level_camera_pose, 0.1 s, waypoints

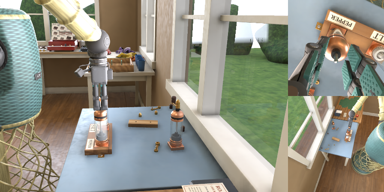R -162 320 925, 0 100 0, -20 0 98, 34. Base. Camera 1310, 0 30 95, 100 -1 0
R460580481500600500480500598034 B500500500

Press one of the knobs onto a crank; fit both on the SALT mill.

R461568483
